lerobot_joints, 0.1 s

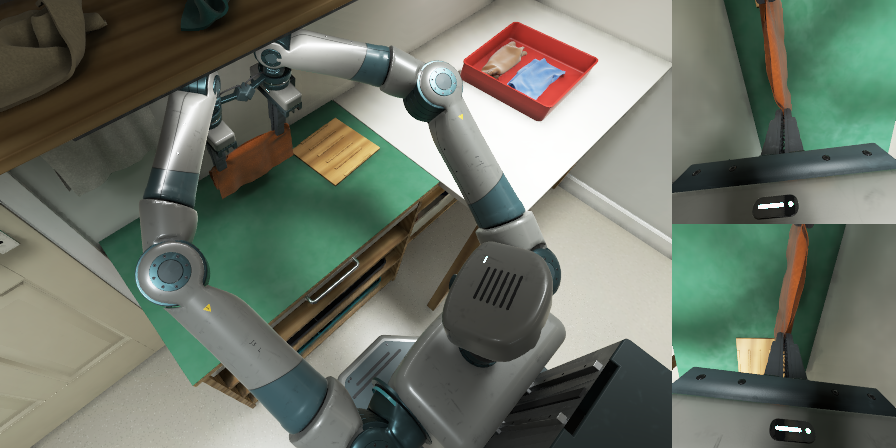R joints 120 14 -99 60 108 -96 -44, 735 -91 210, 17 -1 -99, 99 0 17, 3. L joints 115 13 -88 59 100 -102 -42, 736 86 209, 17 0 -99, -99 0 -17, 3. Torso joints 457. Base. Camera 108 283 903, 38 -36 -85, -68 -74 0
{"right_j1.pos": 120.0, "right_j2.pos": 13.7, "right_j3.pos": -99.0, "right_j4.pos": 60.0, "right_j5.pos": 108.5, "right_j6.pos": -96.3, "right_j7.pos": -44.4, "right_grip.pos": 3, "left_j1.pos": 115.0, "left_j2.pos": 12.8, "left_j3.pos": -88.0, "left_j4.pos": 59.1, "left_j5.pos": 99.8, "left_j6.pos": -101.9, "left_j7.pos": -42.4, "left_grip.pos": 3, "t1.pos": 457.5, "forward.pos": 0.0, "left.pos": 0.0, "turn_left.pos": 0.0}

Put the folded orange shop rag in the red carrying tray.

{"right_j1.pos": 120.2, "right_j2.pos": 14.1, "right_j3.pos": -98.9, "right_j4.pos": 60.7, "right_j5.pos": 108.5, "right_j6.pos": -96.2, "right_j7.pos": -44.1, "right_grip.pos": 4, "left_j1.pos": 115.2, "left_j2.pos": 12.8, "left_j3.pos": -88.1, "left_j4.pos": 59.4, "left_j5.pos": 99.8, "left_j6.pos": -102.0, "left_j7.pos": -42.0, "left_grip.pos": 0, "t1.pos": 457.5, "forward.pos": -20.7, "left.pos": -23.5, "turn_left.pos": 0.2}
